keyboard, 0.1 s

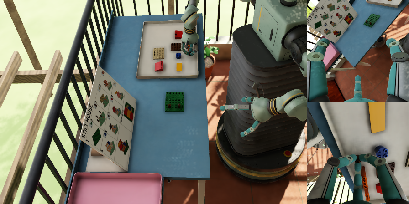R 92 1291 1470, 0 100 0, -69 0 72, 10, tips 0 -12 146, 10 6 146, -12 7 146. L 232 1053 822, -68 64 36, 49 2 87, 142, tips 0 82 147, 71 -41 147, -71 -41 147. Base. Camera 1332, -7 76 65, 100 9 0

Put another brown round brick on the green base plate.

R> a7 r10 s14 x10
